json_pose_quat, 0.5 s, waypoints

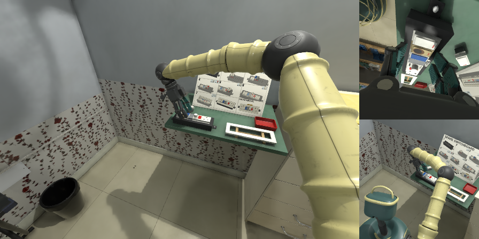R 790 1 64, -15 -46 -87, 95 -31 0, 63. Camera 139 4 464, 82 4 -57, 4 -100 0
{"arm": {"position": [0.790, 0.001, 0.064], "rotation": [0.149, 0.784, 0.568, -0.202], "gripper": 0.063}}

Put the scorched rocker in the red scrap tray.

{"arm": {"rotation": [0.148, 0.784, 0.568, -0.202], "gripper": 0.033}}
